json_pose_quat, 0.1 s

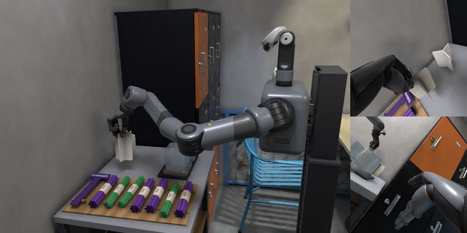R 292 -271 62, 78 1 -62, 62 0 78, 96, tips 17 -13 122, 29 106 123, 6 107 125, -18 107 121. L 731 146 190, 2 -1 -100, -99 13 -2, 0, tips 17 -38 123, 24 -54 124, 6 -52 124, -13 -41 62. Base. Camera 74 1252 663, 32 -90 -30, -95 -32 -4
{"right": {"position": [0.292, -0.271, 0.062], "rotation": [0.304, 0.633, 0.639, 0.313], "gripper": 0.096, "thumb": [0.017, -0.013, 0.122], "index": [0.029, 0.106, 0.123], "middle": [0.006, 0.107, 0.125], "ring": [-0.018, 0.107, 0.121]}, "left": {"position": [0.731, 0.146, 0.190], "rotation": [0.005, -0.659, 0.752, -0.009], "gripper": 0.000, "thumb": [0.017, -0.038, 0.123], "index": [0.024, -0.054, 0.124], "middle": [0.006, -0.052, 0.124], "ring": [-0.013, -0.041, 0.062]}, "base": [0.000, 0.000, 0.000]}

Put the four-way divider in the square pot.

{"left": {"position": [0.699, 0.139, 0.210], "rotation": [0.004, -0.595, 0.803, -0.015], "thumb": [0.018, -0.049, 0.119], "index": [0.024, -0.048, 0.122], "middle": [0.006, -0.048, 0.122], "ring": [-0.013, -0.041, 0.060]}}
